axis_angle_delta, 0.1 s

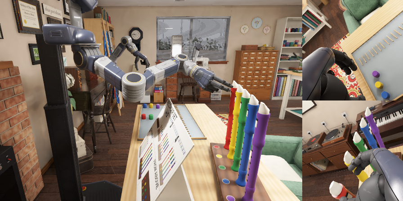R 647 -475 333, 84 -32 -43, -39 -92 -8, 52, tips 15 13 124, 24 80 125, 6 80 125, -10 40 63, -22 40 57. L 445 248 329, -1 0 -100, -94 34 1, 50, tips 15 -15 124, 23 -79 126, 7 -79 125, -10 -41 66, -21 -39 59. Base. Camera 128 -1125 496, 26 92 -29, 96 -27 -1

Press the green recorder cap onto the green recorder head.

right position: -1.8 -1.0 -0.2; rotation: 0.63 -0.45 0.63 11.2; gripper: 5.3; thumb: 0.0 0.0 0.0; index: 0.0 0.0 0.0; middle: 0.0 0.0 0.0; ring: 0.0 0.0 0.3; little: 0.0 0.0 0.1
left position: -0.1 -0.1 0.0; rotation: 0.60 -0.79 0.12 0.1; gripper: 4.9; thumb: 0.0 0.0 0.0; index: 0.0 0.0 0.0; ring: 0.0 0.0 -0.1; little: 0.0 0.0 0.0
base: 0.0 0.0 0.0
